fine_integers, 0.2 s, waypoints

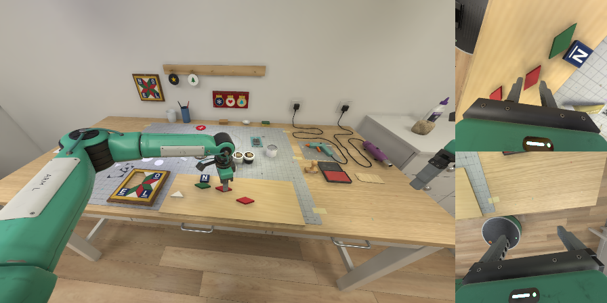R 408 -525 262, 0 0 -100, 0 -100 0, 110. L 574 32 45, 0 0 -100, 95 30 0, 37. Base. Camera 141 1 559, 79 3 -61, 3 -100 0
40824,-52536,26234,31384,14,-60,11000,57360,3184,4511,-18551,-25332,-11,3656,0,0,0

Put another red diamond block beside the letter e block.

40833,-52562,26211,31383,9,-65,11000,57367,3210,4516,-18515,-25350,-17,3656,-11,8,1
